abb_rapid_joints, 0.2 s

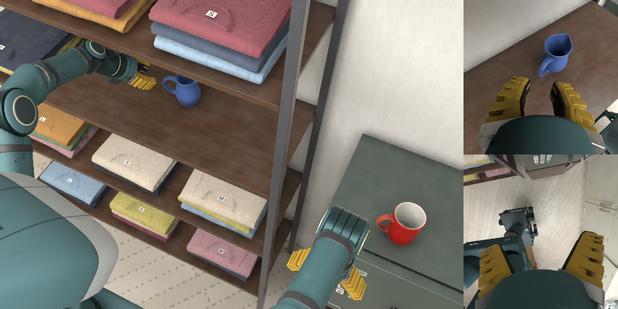R joints 3 -15 -8 121 -23 71 -3, 330 -340 253, 0 0 -100, 0 -100 0, 87. L joints 23 40 5 74 27 37 -89, 728 333 125, 59 -41 -70, -66 -74 -13, 34. Torso joints 179. Camera -95 -355 1208, 52 26 -82, 45 -89 0
T_ROB_R: MoveAbsJ [2.6,-14.8,-8.0,121.2,-23.0,71.2,-3.4], vmax, fine, tool0;
T_ROB_R: g_MoveTo 87.0;
T_ROB_L: MoveAbsJ [22.5,40.3,5.4,73.9,27.4,36.7,-89.4], vmax, fine, tool0;
T_ROB_L: g_MoveTo 34.1;
Set_torso [179.4];

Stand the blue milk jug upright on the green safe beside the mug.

T_ROB_L: MoveAbsJ [25.6,43.2,8.3,68.1,26.7,44.3,-95.6], vmax, fine, tool0;
T_ROB_L: g_MoveTo 33.1;
